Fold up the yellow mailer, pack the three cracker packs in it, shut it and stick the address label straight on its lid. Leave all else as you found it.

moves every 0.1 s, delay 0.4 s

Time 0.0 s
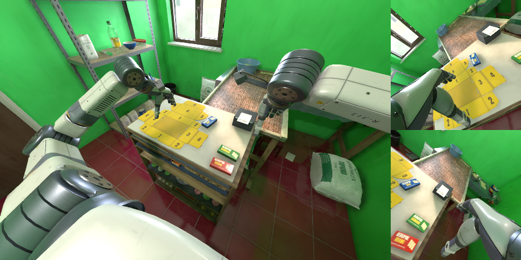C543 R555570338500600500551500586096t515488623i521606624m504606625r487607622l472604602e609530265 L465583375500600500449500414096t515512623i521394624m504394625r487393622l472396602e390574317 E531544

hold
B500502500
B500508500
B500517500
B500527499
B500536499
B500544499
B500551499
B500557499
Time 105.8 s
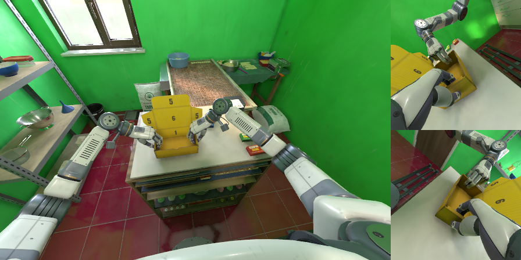C544 R503626362498600503401499484004t517548623i523568625m507568625r490542552l478542551e582596313 L448626352520598505403520484004t517452622i524433624m505433625r490457556l478458551e393603275 E491546

L505524503495500508500t500484493
L505524503495500506500
hold
hold
hold
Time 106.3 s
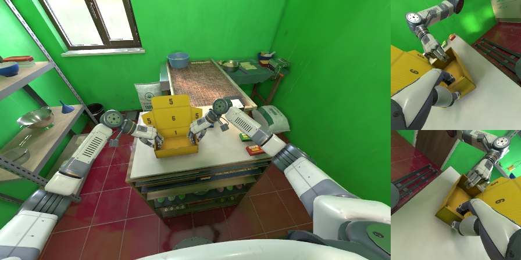C544 R503626362498600503401499484004t517548623i523568625m507568625r490542552l478542551e582596314 L448626352509599505402509484004t517452622i523433624m506433624r490457554l478458550e393601277 E491546

hold
R499517501t500512495i500494499m500493498r500500501 L504519502t500487494i500504499m499505498r500500501
R498514501497498497500t500504498i500498499m500498499 L504515502t500496499i500501500m500502500
R498510501t500499500i500501500m500501500r499500500 L503511502495501503500t500501500i500499500m500499500r499500500
R499507501t500497500i500504500m500503500r500501500 L503506502t500503500i500496500m500497500r500500501
R499503501498499498500t500496500i500505500m500505500 L502502502t500504499i500494500m500494500
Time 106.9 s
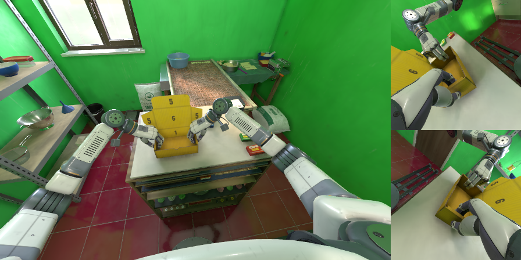C544 R503626362498600503401499484004t517548623i523568625m506568625r490542552l478542551e582596314 L448626352506600505402507483004t517453623i523434624m507434624r490457553l478458550e393601278 E491546

R498500501498499499500t499473500i500517500m500516500r500499505l501498503 L502498502t499520500i500489501m500489501r500501506l501502504
R497494501t499463501i500524501m500523501r499499509l501497504 L502492501t498526500i500494501m500494501r500501510l500501503
R498487500t498467500i500517500m500517500r499499511l500499504 L501485501t498519501i500499501m500500501r499501511l501502505
R504472498500501499500t499482500i500504500m500505500r500500510l501498503 L496471498500499500500t499507500i500504500r500501505
R512462498500504500500t499494500i500495500m500497500r500500505l501498503 L489462495500498500500t500499500r500500502l500500502
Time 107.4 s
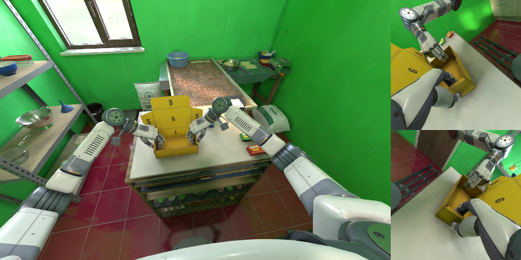C545 R502626360499600502402499482011t517545623i523571625m507571625r491542551l478542551e582595312 L449626351504600502401505484012t517458623i523430624m506431624r491458552l478458550e393600277 E491546

R521468498500511500500r500500502l501499503 L475462491501495498500t500498500r500500502l500500502
R528483497500517500500r500500501 L464471487501493496500
R533496496500520500500 L455478485501491495500r500500502
R535500496500521500500r500500501l500500501 L457482485500492496500l500500502
R537501496500521501500l500500501 L472488490500494498500r500500501
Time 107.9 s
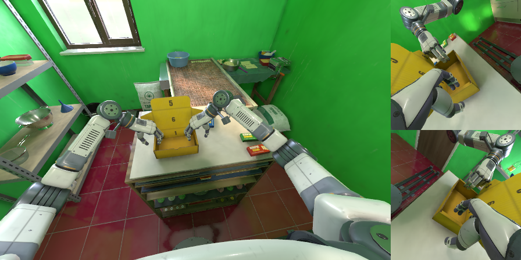C545 R503616359500600501401500484068t515507624i523590626m507589625r490540565l479539557e583592314 L447615350504600501402504482038t515480624i523427625m506427625r490460563l479461556e392596278 E491546

R539502496500521501500 L489496496
R539502496500521500500 Ll501500501
R538502496500521500500
R538501496500521500500 L500501501
R537500496500521500500
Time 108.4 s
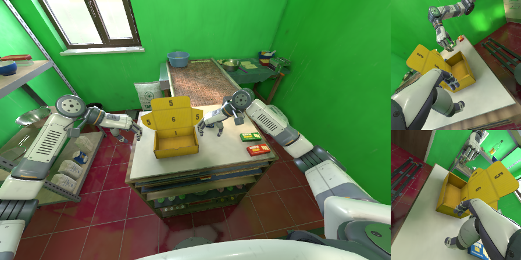C545 R519611358499600501401499517066t515507624i523587626m507587626r490540566l479539559e600591305 L429604344510599504405511470036t515479624i523428625m506427625r490460566l478461559e380592268 E491546

R538500496500521500500
R538501496500521501500
R538502496500521501500e528477470
R538501496500521500500e526474471
R538500496501521500500
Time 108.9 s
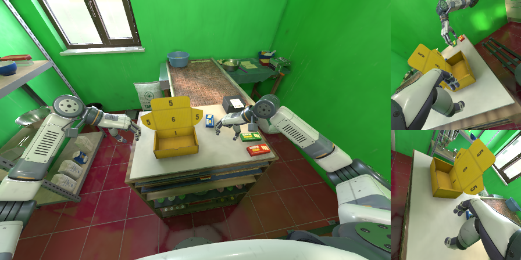C545 R538611356499600502414498551066t515507624i523587626m507587626r490540566l478539559e616588290 L429604344510599503405510470036t515479624i523428625m506427625r490460566l479461560e380592268 E491546

R538501496501520500500
R538502495500521500500
R537501495500521500500
R535503496500521500500
R532508497500520500500
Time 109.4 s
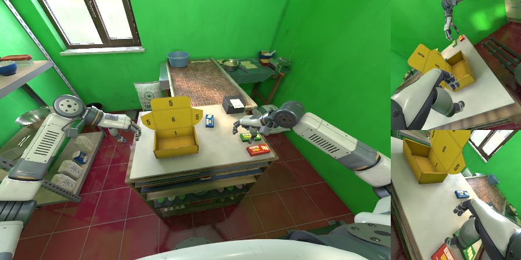C545 R557611354499600503437497578066t515507624i523587626m507587626r490540566l478539559e629576275 L429604344510599503405510470036t515479624i523428625m506427625r490460566l479461560e380592267 E491546

R525523498500515500500
R519535498500509500500
R510529498
R505513499500501500500 L500500500
hold
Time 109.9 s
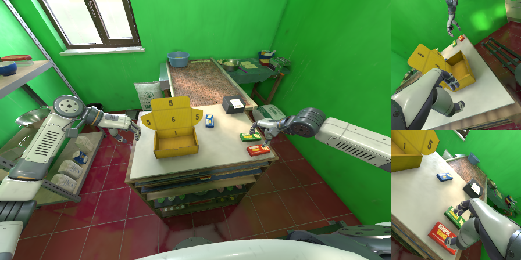C545 R574613352499600503468497595066t515507624i523587626m507587626r490540566l478539559e637558265 L429604344510599503405510470036t515479624i523428625m506427625r490460566l479461560e380592268 E491546

hold
hold
hold
hold
R500498499
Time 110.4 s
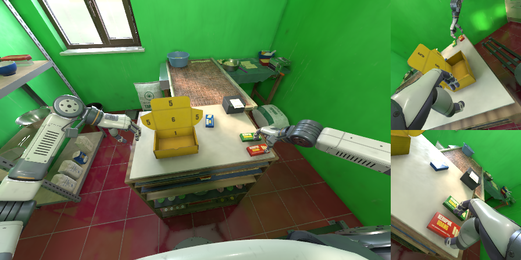C545 R580623351499600503476497597066t515507624i523587626m507587626r490540566l478539559e637555263 L429604343510599503405510470036t515479624i523428625m506427625r490460566l479461560e380592267 E491546

hold
R500498499
hold
hold
hold
R501512500
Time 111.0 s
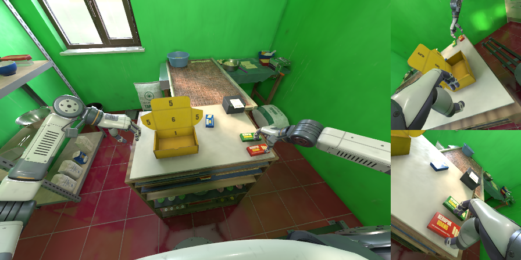C545 R580622351500600503476497597066t515507624i523587626m507587626r490540566l478539559e637554263 L429604343510599503405510470036t515479624i523428625m506427625r490460566l479461560e380592267 E491546

R501524500
R501529499
R501523500
R500513500
hold
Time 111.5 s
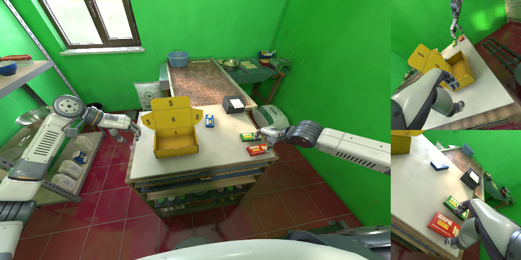C545 R580625351500600503476497597066t515507624i523587626m507587626r490540566l478539559e637555263 L429604344510599503405510470036t515479624i523428625m506427625r490460566l479461560e380592268 E491546

R500501500
hold
Rt500499500
Rt500512500i500490500m500488500
hold
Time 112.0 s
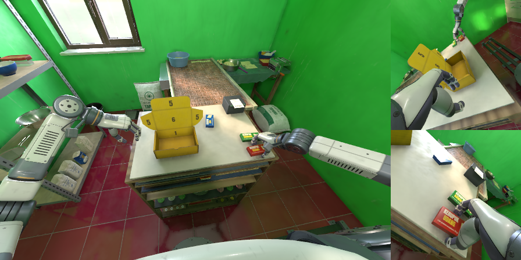C545 R580632351500600503476497597065t515507624i523587626m507587626r490540566l478539559e637562263 L429604344510599503405510470036t515479624i523428625m506427625r490460566l479461560e380592268 E491546

Ri500490500m500488500
Rt500509500i500495500
Rt501500500i500499500m500499500
Rt501505499i500498499m499498498r500500499l500501499
Rt501510499i500496499m499496498r500500497l501501498
Rt501512498i500495499m500495498l501501497
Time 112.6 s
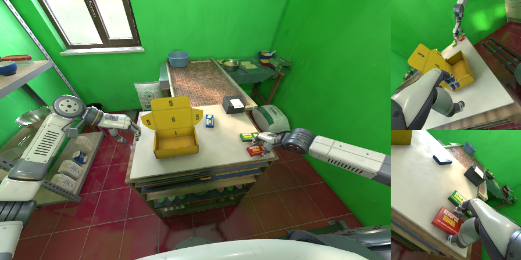C545 R580632351500600503476497597047t515514625i524577626m507576626r490540566l478539559e636562264 L429604344510599503405510470036t515479624i523428625m506427625r490460566l479461560e380592268 E491546

Rt501513498i500495499m500494499r500500497
Ri499494499r500500497l500500498
Rt500512499r500500497l500500498
Rm500494499r500500497l500500498
Rr500500497l500501498
R500500501
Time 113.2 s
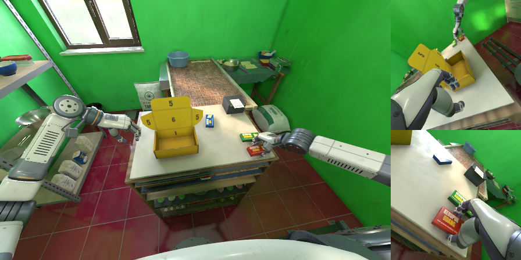C545 R580632351500600503476497597045t515515624i524575625m506575625r490540563l479540556e636562264 L429604344510599503405510470036t515479624i523428625m506427625r490460566l479461560e380592268 E491546

R500495501r500501498l500501498
R500487501
R499467500
R495452500r499501499l500501499
R479451501
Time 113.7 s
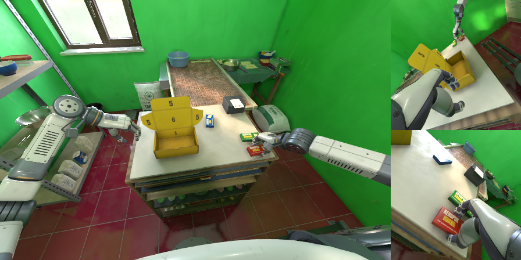C545 R580632351500600503476497597044t515515624i523575625m506574625r490540559l478541553e636562263 L429604344510599503405510470036t515479624i523428625m506427625r490460566l479461560e380592267 E491546

R461465502500501500500
R447483503r500501499
R441493504
R439498503500501500500
R437497503
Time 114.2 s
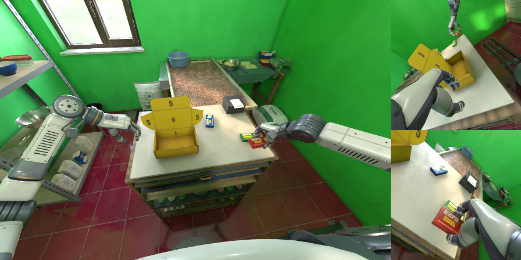C545 R575615351500600504476496597044t515515624i523575625m507574625r490542557l478542551e637555264 L429604344510599504405510470036t515479624i523428625m506427625r490460566l479461560e380592268 E491546

R438497503
R437498503
R439499503500501500500
R439499502
R439498502500501500500e444512535
